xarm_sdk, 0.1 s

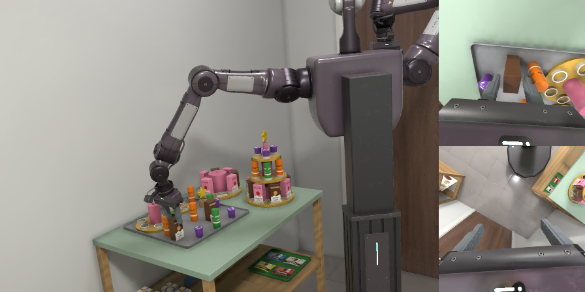R 375 -236 522, 0 0 -100, 0 100 0, 110. L 55 682 82, 16 -14 -98, 66 75 0, 44. Base. Camera -1534 467 730, 97 1 -23, -1 -99 -10
right.set_servo_cartesian([375.2, -235.9, 521.8, -179.9, -0.1, 180.0])
right.set_gripper_position(850)
left.set_servo_cartesian([54.8, 681.8, 82.2, 179.9, 12.0, 138.8])
left.set_gripper_position(338)
base.move(0.0, 0.0, 0.0)

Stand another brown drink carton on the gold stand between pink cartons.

right.set_servo_cartesian([375.1, -236.5, 521.7, -179.9, -0.1, 179.9])
left.set_servo_cartesian([54.5, 681.2, 80.3, 179.7, 12.0, 138.8])
left.set_gripper_position(199)
